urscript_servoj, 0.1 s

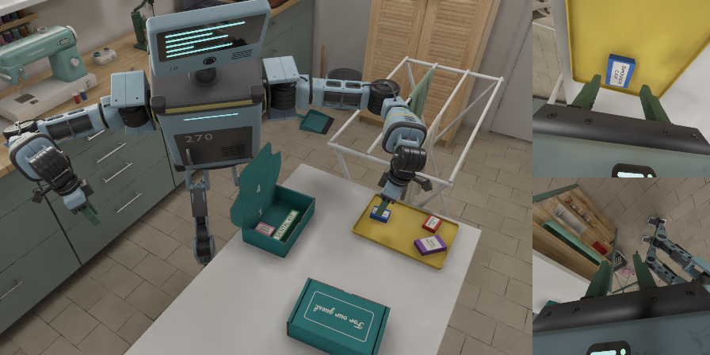R joints 92 79 -53 118 -76 96 109, 397 -367 150, -1 24 -97, -94 -33 -8, 38. L joints 106 80 -84 92 -81 92 64, 428 502 62, -13 -17 -98, 78 -63 0, 63. Torso joints 419. Base. Camera 1296 24 998, -75 9 -66, 16 99 -4
servoj([1.6061, 1.3869, -0.9287, 2.0595, -1.3226, 1.6717, 1.9096]) # right
rq_move(167) # right
servoj([1.8530, 1.3878, -1.4644, 1.6067, -1.4085, 1.6131, 1.1091]) # left
rq_move(108) # left
set_torso([0.419])
set_base([0.000, 0.000, 0.0000])

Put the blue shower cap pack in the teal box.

servoj([1.8447, 1.3931, -1.4672, 1.6116, -1.4097, 1.6011, 1.1108]) # left
